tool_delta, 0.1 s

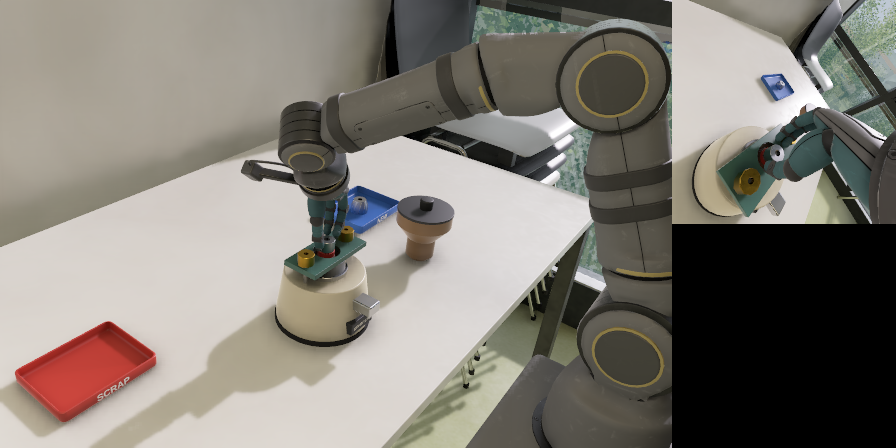R 14 453 749, 0 100 -1, 39 1 92, 30, tips 13 18 104, 20 60 106, 6 61 105. Base. Camera 1334, 3 50 87, 100 -6 0

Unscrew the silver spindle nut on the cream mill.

R499500501499500566501t500500500i500500500m500500501 B500500500
